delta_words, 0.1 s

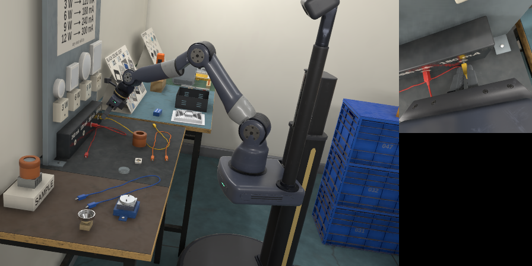R -342 648 1735, -51 86 3, 5 0 100, 11. Base. Camera 704, 5 36 93, 99 -13 0

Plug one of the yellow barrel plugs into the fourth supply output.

R left 7 up 1 tipaway 0 close 11 B500500500
